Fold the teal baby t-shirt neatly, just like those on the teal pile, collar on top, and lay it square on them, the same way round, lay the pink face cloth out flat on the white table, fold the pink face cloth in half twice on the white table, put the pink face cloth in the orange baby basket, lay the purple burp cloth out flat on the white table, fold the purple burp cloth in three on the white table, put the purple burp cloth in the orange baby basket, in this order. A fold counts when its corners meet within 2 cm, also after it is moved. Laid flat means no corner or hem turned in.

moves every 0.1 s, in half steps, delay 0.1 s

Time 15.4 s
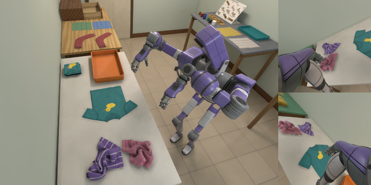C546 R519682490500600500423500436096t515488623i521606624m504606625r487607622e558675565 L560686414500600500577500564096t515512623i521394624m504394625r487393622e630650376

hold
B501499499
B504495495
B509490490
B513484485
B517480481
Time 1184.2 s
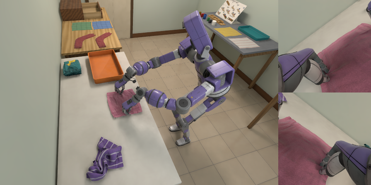C546 R478753494500600500406500466002t514533626i522550625m504550626r487547622e553716556 L496753445499600500594500533004t514466625i521446627m504449626r488453622e587702419

hold
Lm501510495
Rm502490495
Lt505465483
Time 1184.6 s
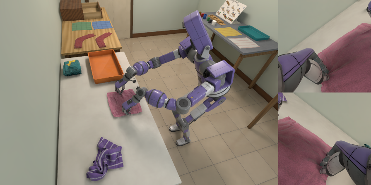C546 R478753494500600500406500466001t513534626i522549625m503550625r487547622e553716556 L496754445499600500594501533000t514464624i520449626m505449625r488453622e587702419

Lm501511495
hold
Lt505464483i498522489
Li498523489m503510495
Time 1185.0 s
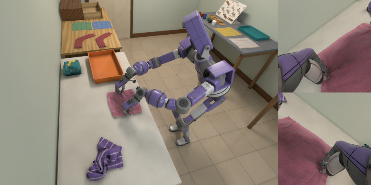C546 R478753495500600500406500466001t514534626i522550625m506550625r487547622e553716556 L496753445499600500594501533000t514463625i521449626m502451625r488453622e587702419

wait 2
R497496501 L500500500
R497486501 L500490500
R497478501 L499480497
R499470502500500500500t506540481 L499470497t505464482
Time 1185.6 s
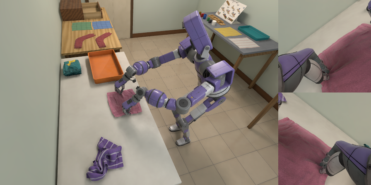C546 R478752495500600500406500466001t514534626i522549625m506550626r487547622e553716556 L496752445500600500594500533000t515463625i521449626m502451625r488453622e587701419

R499462502t506541481i496478489m499489494 L499462497499500497500
R499458502 L498458499
R500460500 L500458500
R502460501 L503460499
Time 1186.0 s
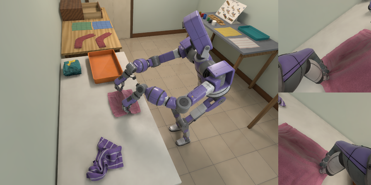C546 R478744495500600500406500467000t514534626i522549625m508550625r487547622e552713556 L496745445501600500594499533000t515463625i521449626m502451625r488453622e586698418

R504456501 L503456499
R506458502500502500500 L504456501499502502500
R508458503 L508458503
R511456505499502502500 L509458504499502502500e503476488
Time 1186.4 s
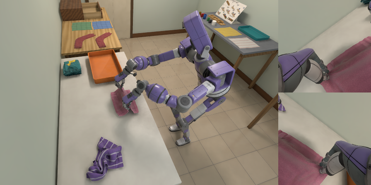C546 R479736495500600500406500467000t514534626i522549625m508550625r487547622e550710557 L496736445500600499595500533000t515463625i521449626m502451625r488453622e586695417

R516456505 L511458502
R517460506501502503500 L512460503499502502500
R518464505501502503500 L514464504
R518468505 L514466504501502503500
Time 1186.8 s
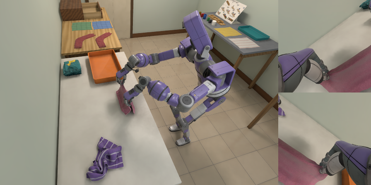C546 R482727496498600500405498468000t514534626i522549625m508550625r487547622e549708558 L499727446499600499595502531000t515463625i521449626m502451625r488453622e587691414

R518470505499502502500 L516470505
R520472506 L517474506499502502500
R523476508499502502500 L520476506499502502500
R528478509 L524476506
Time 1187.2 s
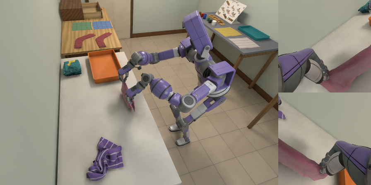C546 R486721497496600499405496470000t514534626i522549625m508550625r487547622e549707560 L502721447497600499595503530000t515463625i521449626m502451625r488453622e588689412

R532480509499500502500e501498520 L529478507499502502500
R534480510 L532480509
R537484512502502501500 L536482511
R538484511501502503500 L537484512500502500500
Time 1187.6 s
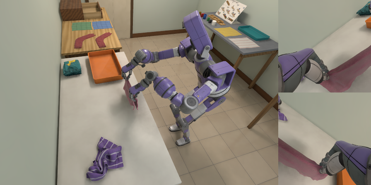C546 R493716499495600498405495470000t514534626i522549625m508550625r487547622e550707564 L508717448496600498595505529000t515463625i521449626m502451625r488453622e590688409

R538488511 L534488510501502503500
R534490510 L531490508e511490486
R526494507500502500500 L526494507e509492489
R518496505 L518496505
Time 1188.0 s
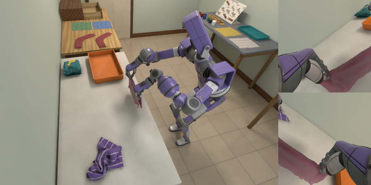C546 R500714502493600498405493471000t514534626i522549625m508550626r487547622e551709567 L515714450494600498596506529000t515463625i521449626m502451625r488453622e593687406

R511498502 L509498504
hold
L500500500
hold
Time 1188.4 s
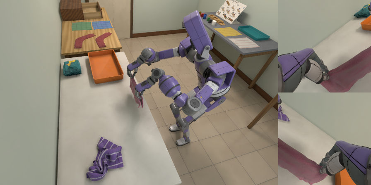C546 R502713502493600499404493472000t514535626i522549625m508550626r487547622e551709568 L517714451494600498596506529000t515463625i521449626m502451625r488453622e594686405

hold
hold
hold
hold
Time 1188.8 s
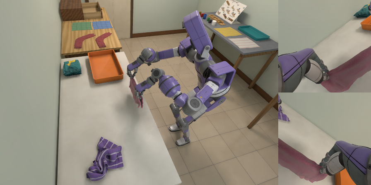C546 R502713502493600499404493472000t514535626i522549625m508550626r487547622e551709568 L517714451494600498596506529000t515463625i521449626m502451625r488453622e594686405

hold
hold
hold
hold
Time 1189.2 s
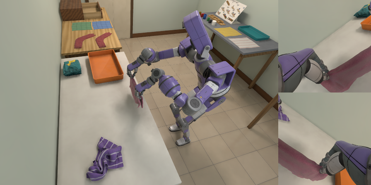C546 R502713502493600499404493472000t514535626i522549625m508550626r487547622e551709568 L517714451494600498596506529000t515463625i521449626m502451625r488453622e594686405

hold
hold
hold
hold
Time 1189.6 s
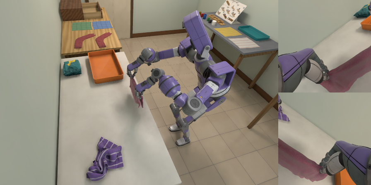C546 R502713502493600499404493472000t514535626i522549625m508550626r487547622e551709568 L517714451494600498596506529000t515463625i521449626m502451625r488453622e594686405

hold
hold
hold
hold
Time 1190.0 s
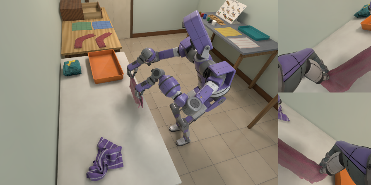C546 R502713502493600499404493472000t514535626i522549625m508550626r487547622e551709568 L517714451494600498596506529000t515463625i521449626m502451625r488453622e594686405

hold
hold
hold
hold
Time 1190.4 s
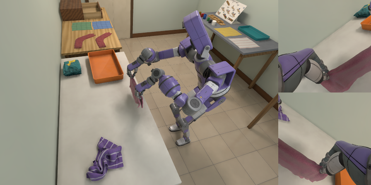C546 R502713502493600499404493472000t514535626i522550625m508550626r487547622e551709568 L517714451494600498596506529000t515463625i521449626m502451625r488453622e594686405

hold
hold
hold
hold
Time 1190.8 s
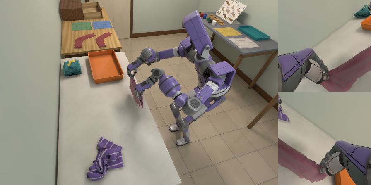C546 R502713502493600499404493472000t514535626i522550625m508550626r487547622e551709568 L517714451494600498596506529000t515463625i521449626m502451625r488453622e594686405

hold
Ri496478489
hold
hold
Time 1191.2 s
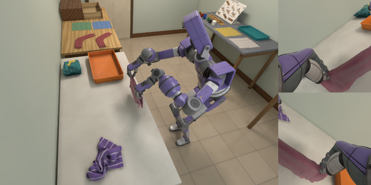C546 R502713502493600499404493472000t514535626i522550625m508550626r487547622e551709568 L517714451494600498596506529000t515463625i521449626m502451625r488453622e594686405

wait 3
B498500500
B487500500
B471500500
L506496502499500502500 B456500501
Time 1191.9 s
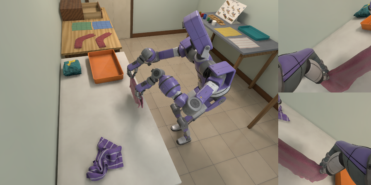C546 R503714502494600499404494472000t514535626i522550625m508550625r487547622e553709568 L518714451495600498596506529000t515463625i521449626m502451625r488453622e596686406

R509494504 B447500501
B446500501
B454500500
B467500500
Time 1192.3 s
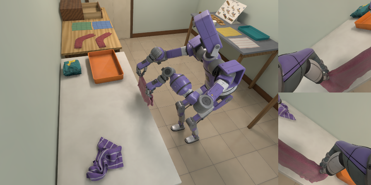C546 R523713508493600499404493472000t514535626i522550625m508550625r487547622e572709574 L538714457494600498596507529000t515463625i521449626m502451625r488453622e615686411

B483500500
hold
hold
hold
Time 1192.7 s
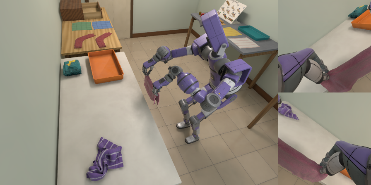C546 R532713511493600498404493472000t514535626i522550625m508550626r487547622e581709577 L547713459494600498596507529000t515463625i521449626m502451625r488453622e624686414

hold
hold
hold
hold
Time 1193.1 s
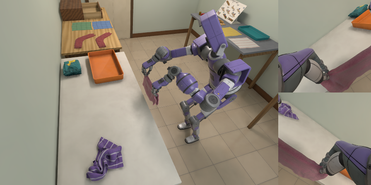C546 R531713510493600499404493472000t514535626i522550625m508550625r487547622e580709576 L546714459494600498596506529000t515463625i521449626m502451625r488453622e624686414

hold
hold
hold
hold
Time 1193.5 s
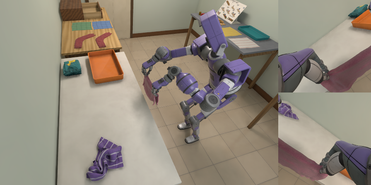C546 R531714510493600499404493472000t514535626i522550625m508550625r487547622e580709576 L546714459494600498596506529000t515463625i521449626m502451625r488453622e624686414

hold
hold
R502504501 L502504501
R505510503501500498500 L504510501501500498500
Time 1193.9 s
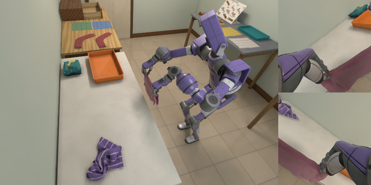C546 R531714510493600499404493472000t514535626i522550625m508550625r487547622e580709576 L546714459494600498596506529000t515463625i521449626m502451625r488453622e624686414

R508516503501500496500 L508516503501500496500
R508522503502500494500 L509520504502500494500
R508526503503500492500 L507526504503502492500
R508532503502500489500 L506530502503502492500
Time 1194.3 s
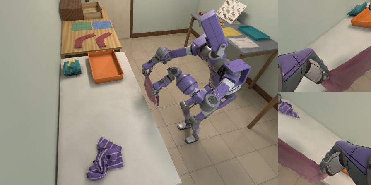C546 R533717511496600499404496472000t514535626i522550625m508550625r487547622e581711577 L548717460496600498596504529000t515463625i521449626m502451625r488453622e624688414

R506532502502500489500 L503532502504500491500
R502530501502500489500 L502532501504500491500
R497532501504500491500 L499532502504500491500
R494534498504500491500 L496534499502500489500
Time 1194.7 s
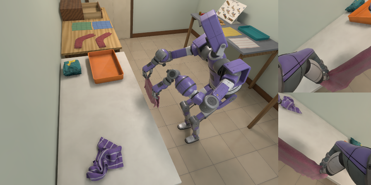C546 R534723511503600501404503472000t514534626i522550625m508550625r487547622e582713577 L549723460503600501596497528000t515463625i521449626m502451625r488453622e624690414

R491534496504500491500 L491534496502500489500
R488532497502500489500 L489532495504500491500
R483528496503500488500 L484528495505500489500
R482522495503500488500 L482522495504500486500
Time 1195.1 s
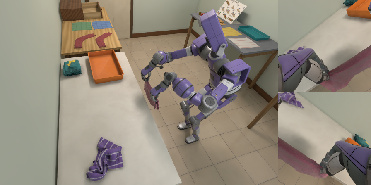C546 R532730511511599503405511472000t514534626i522549625m508550625r487547622e583714575 L548730460510599503595489528000t515463625i521449626m502451625r488453622e623693416

R478516493504500486500 L477516495504500486500
R478514493503500488500 L476512494503500488500
R480508494504500491500 L480508494502500489500
R486504496503500492500 L486504496502500494500
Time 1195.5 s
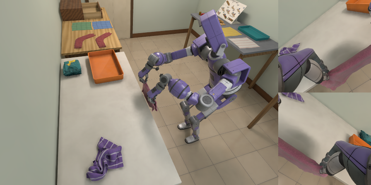C546 R529734510520598506406521472000t514534626i522549625m508550625r487547622e581712570 L544734459520598506594479528000t515463625i521449626m502451625r488453622e619693420

R492500497 L492502497502500497500
hold
hold
hold
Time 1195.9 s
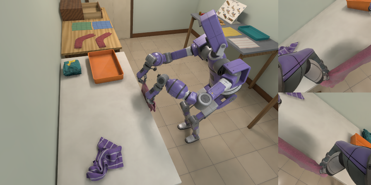C546 R527734509524597507407525472000t514534626i522549625m508550625r487547622e580711568 L542735458523597507593476527000t515464625i521449626m502451625r488453622e617693422

hold
hold
hold
B506500500
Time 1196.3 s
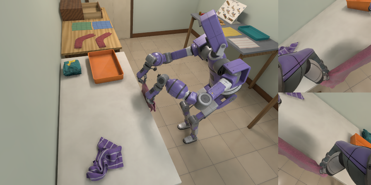C546 R527734509523597507407524472000t514534626i522549625m508550625r487547622e580711568 L542735458523597507593476527000t515464625i521449626m502451625r488453622e618693422

B518500500
B533500500
B547500500
B557500501
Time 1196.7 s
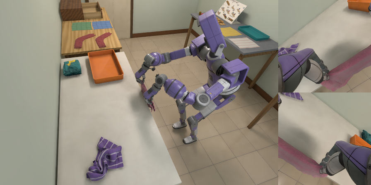C546 R521734508523597507407524472000t514534626i522549625m508550625r487547622e574711566 L536734457523597507593476528000t515464625i521449626m502451625r488453622e611693420

B560500501
B560499500
B553499500
B542500500
